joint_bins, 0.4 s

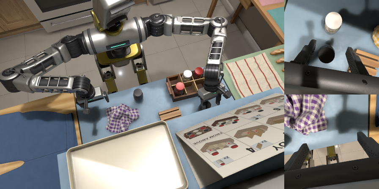R joints 118 55 -102 128 -71 89 -109, 327 -188 982, 0 0 -100, 0 -100 0, 110. L joints 98 68 -88 104 77 -80 43, 507 353 980, 43 7 -90, 12 -99 -2, 68. Torso joints 350. Base. Camera 713 -22 1849, -38 7 -92, 28 96 -4

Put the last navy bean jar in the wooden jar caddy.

128 128 128 128 128 128 128 255 111 107 124 91 115 150 128 158 128 128 128 128
